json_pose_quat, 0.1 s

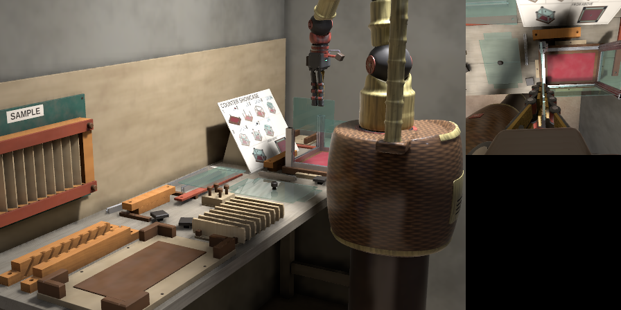R 361 -370 1141, 0 0 -100, -10 -100 0, 3. Base. Camera -380 1958 1556, 41 -88 -25, -91 -42 -1
{"arm": {"position": [0.361, -0.370, 1.141], "rotation": [0.001, -0.999, 0.050, 0.001], "gripper": 0.003}, "base": [0.000, 0.000, 0.000]}

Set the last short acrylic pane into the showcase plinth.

{"arm": {"position": [0.361, -0.371, 1.130], "gripper": 0.000}}
